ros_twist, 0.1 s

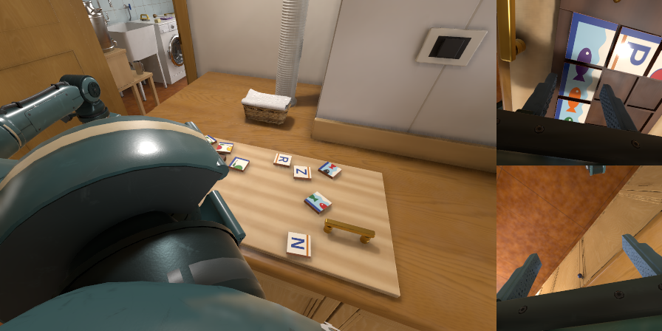R 291 -287 1223, 0 0 -100, 0 100 0, 110. L -13 702 959, 0 1 -100, 78 63 1, 59. Base. Head 60 41. Camera 72 73 1367, 38 65 -66, 86 -50 0

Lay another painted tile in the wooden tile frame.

right_twist: {linear: {x: 0.000, y: 0.000, z: 0.000}, angular: {x: 0.00, y: 0.00, z: 0.00}}
right_gripper: {position: 0.110}
left_twist: {linear: {x: 0.068, y: -0.040, z: 0.018}, angular: {x: 0.00, y: 0.00, z: 0.13}}
left_gripper: {position: 0.059}
cmd_vel: {linear: {x: 0.000, y: 0.000}, angular: {z: 0.00}}
head: {pan: 0.00, tilt: 0.00}
